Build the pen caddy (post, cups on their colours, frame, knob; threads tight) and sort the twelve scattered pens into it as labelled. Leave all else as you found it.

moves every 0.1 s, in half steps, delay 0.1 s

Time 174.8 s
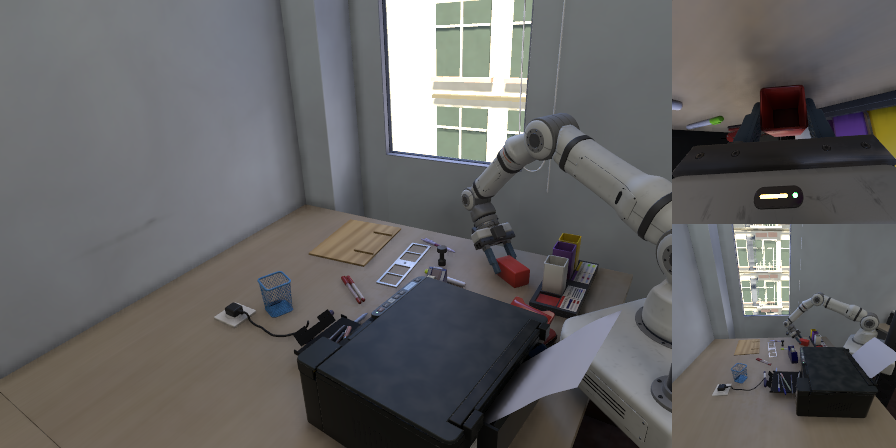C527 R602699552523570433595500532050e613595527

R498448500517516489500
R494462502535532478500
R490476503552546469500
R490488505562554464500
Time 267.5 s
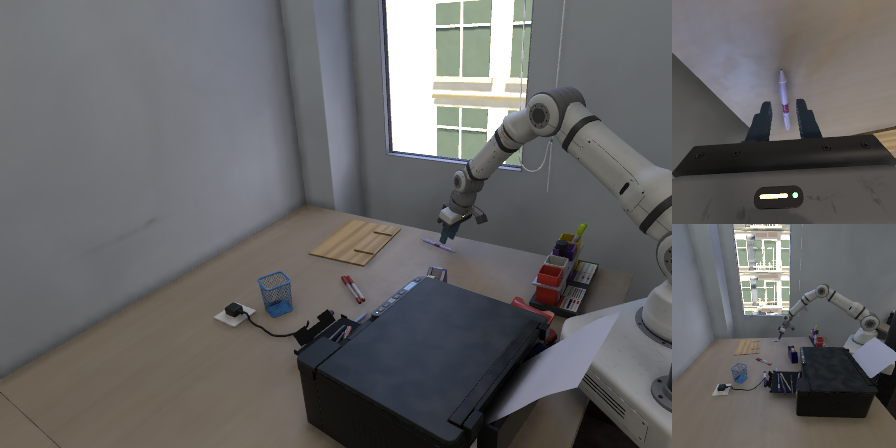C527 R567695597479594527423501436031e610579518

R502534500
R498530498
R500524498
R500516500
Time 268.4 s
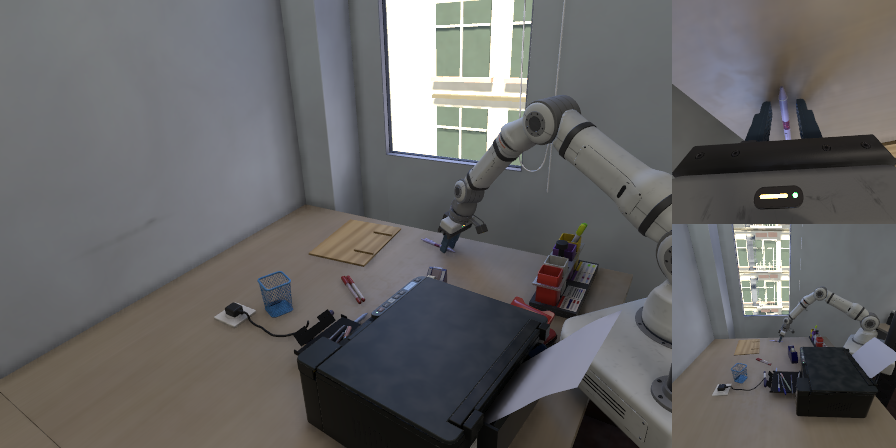C527 R567703597478594526423499436031e609584521

hold
hold
hold
hold
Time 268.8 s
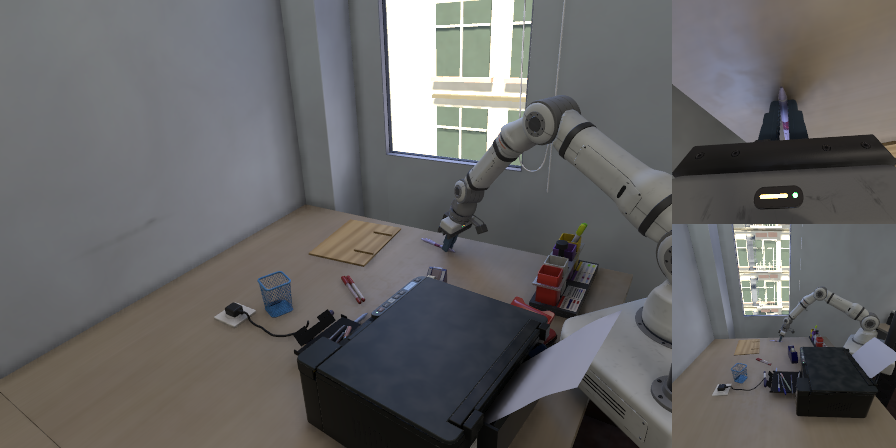C527 R567703597478594526423499436010e609584521

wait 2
R500478500
R502456498500498498500
R512434491498494492500
R525426481495490484500
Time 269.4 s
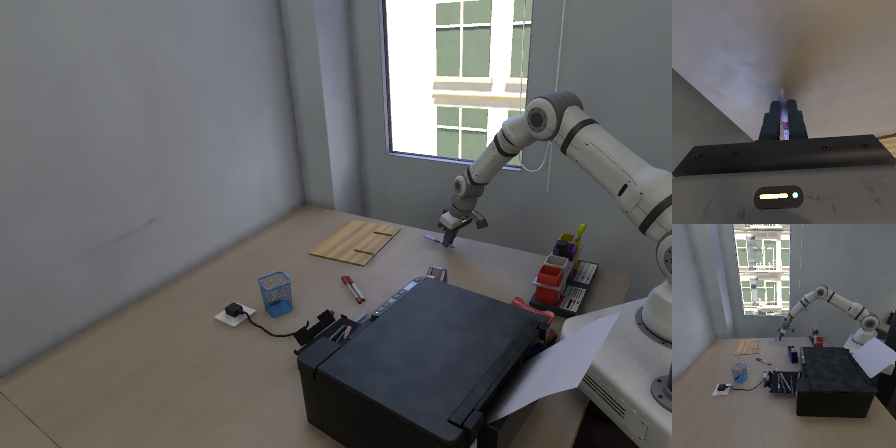C527 R568698597478594526424500435009e610581519

R548420463490484473500
R571418446486476465500
R588422435484472457500
R598428428483468451500
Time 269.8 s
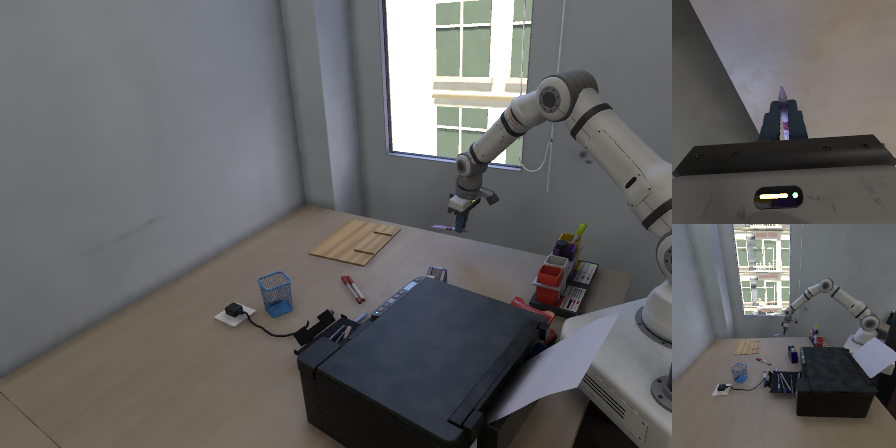C527 R578682588494598517434509426009e613569513

R600432426481466447500
R602432426479466445500
R602430428479466443500
R602430430479464441500
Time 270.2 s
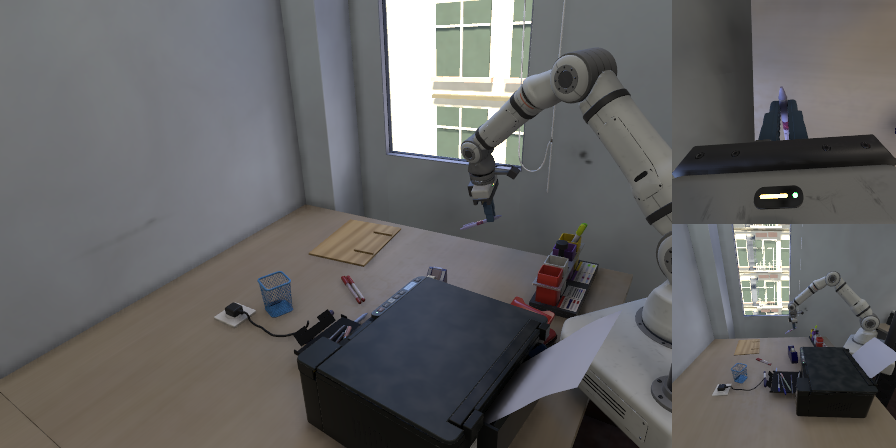C527 R598668574527596507458518411009e616558504

R602428430479464441500
R602426430479464443500
R600426432481466445500
R598426432481468449500
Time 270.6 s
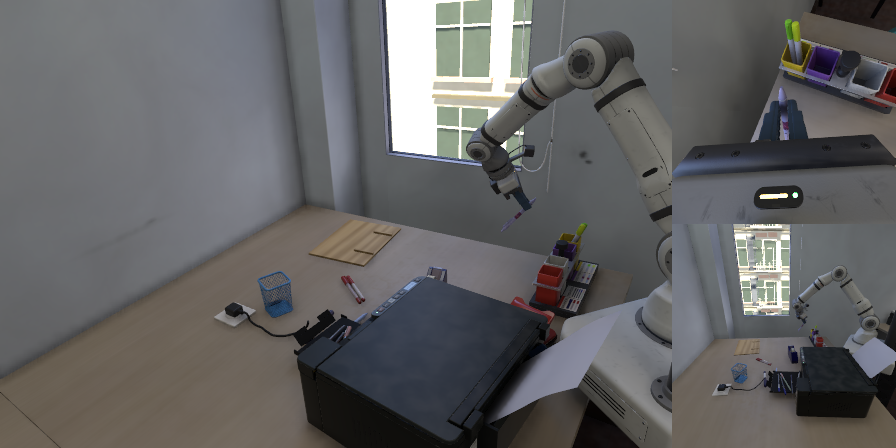C527 R619653560560580506489515402009e618549494

R596432430481472453500
R594446433484474457500
R573484444488480467500
R546522461491486476500
